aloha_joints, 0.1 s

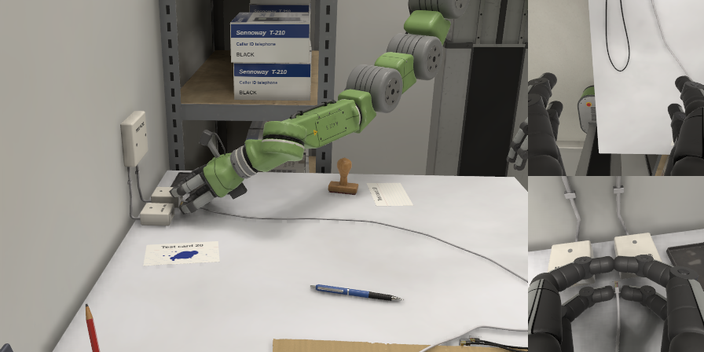R joints 38 36 26 26 104 75 -36, 497 -763 25, -12 -84 -53, -99 14 0, 0, tips 18 -8 130, 18 5 130, -18 12 131, -18 -10 131. L joints -28 64 16 35 115 154 -127, 628 -88 165, 0 0 -100, 0 -100 0, 126, tips 18 74 147, 18 -74 147, -18 -74 147, -18 74 147. Torso joints 556. Camera 1592 -513 494, -93 -7 -36, -7 100 0
[-0.481, 1.112, 0.282, 0.612, 2.010, 2.679, -2.222, 1.00, 0.018, 0.074, 0.147, 0.018, -0.074, 0.147, -0.018, -0.074, 0.147, -0.018, 0.074, 0.147, 0.671, 0.626, 0.453, 0.453, 1.813, 1.302, -0.625, 0.00, 0.018, -0.008, 0.130, 0.018, 0.005, 0.130, -0.018, 0.012, 0.131, -0.018, -0.010, 0.131, 0.556]

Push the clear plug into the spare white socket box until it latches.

[-0.481, 1.111, 0.282, 0.613, 2.011, 2.679, -2.221, 1.00, 0.018, 0.074, 0.147, 0.018, -0.074, 0.147, -0.018, -0.074, 0.147, -0.018, 0.074, 0.147, 0.670, 0.563, 0.470, 0.498, 1.713, 1.334, -0.566, 0.00, 0.018, -0.006, 0.129, 0.018, 0.002, 0.128, -0.018, 0.008, 0.129, -0.018, -0.006, 0.129, 0.556]
